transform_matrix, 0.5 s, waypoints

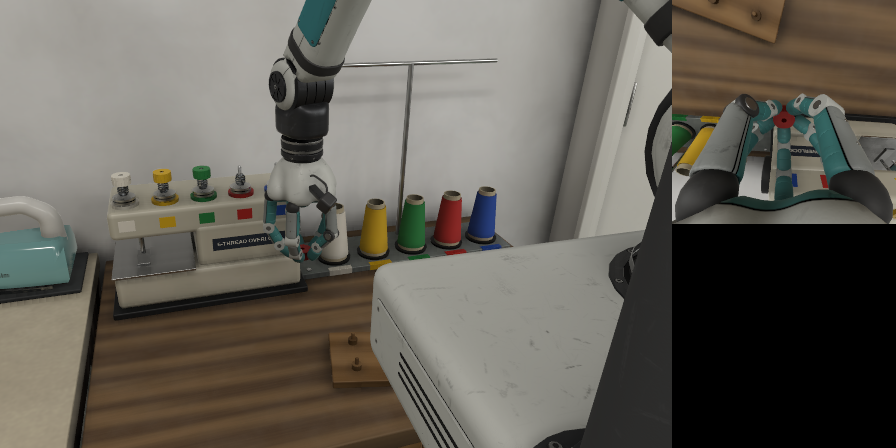R 562 178 125, 1 0 -100, 74 67 0, 21, tips 0 -18 146, 17 -5 146, 11 15 146, -11 15 146, -18 -6 146. Base. Camera -156 340 524, 86 -26 -44, -28 -96 2
matrix: -0.672 0.740 0.008 0.562 0.740 0.672 -0.002 0.178 -0.007 0.005 -1.000 0.125; gripper: 0.021; thumb: 0.000 -0.018 0.146; index: 0.017 -0.005 0.146; middle: 0.011 0.015 0.146; ring: -0.011 0.015 0.146; little: -0.018 -0.006 0.146
base: 0.000 0.000 0.000

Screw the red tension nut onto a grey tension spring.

matrix: -0.994 0.109 0.000 0.560 0.109 0.994 -0.002 0.239 0.000 -0.002 -1.000 0.232; gripper: 0.006; thumb: 0.000 -0.009 0.142; index: 0.007 -0.002 0.140; middle: 0.003 0.005 0.139; ring: -0.004 0.006 0.140; little: -0.007 -0.002 0.140
